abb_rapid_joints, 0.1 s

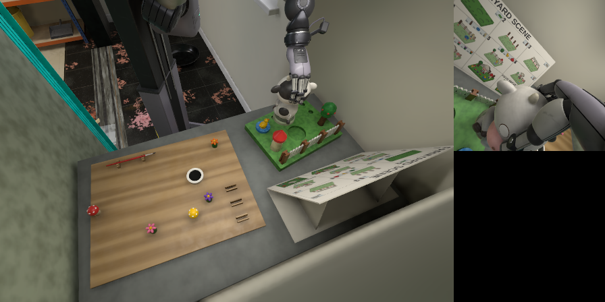R joints 150 -12 -19 105 -23 -34 83, 496 -301 286, 0 1 -100, 29 -96 -1, 81, tips 13 -10 103, 17 87 105, 4 82 105, -10 80 102. Torso joints 826. Base. Camera 387 -808 702, -9 53 -84, 98 19 1
MoveAbsJ [149.8,-12.2,-19.2,104.8,-23.3,-34.4,82.5], vmax, fine, tool0;
g_MoveTo 80.6;
Set_thumb [12.6,-10.0,103.0];
Set_index [17.1,86.6,105.1];
Set_middle [3.5,81.9,105.1];
Set_ring [-10.2,80.1,102.4];
Set_torso [826.2];
Set_base [0.0,0.0,0.0];

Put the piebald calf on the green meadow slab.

MoveAbsJ [143.3,-11.7,-15.8,99.3,-26.0,-28.3,80.2], vmax, fine, tool0;
g_MoveTo 67.2;
Set_thumb [12.2,10.0,105.9];
Set_index [17.4,76.1,107.5];
Set_middle [3.5,75.1,105.1];
Set_ring [-10.2,75.9,103.0];
Set_base [0.1,0.0,0.0];
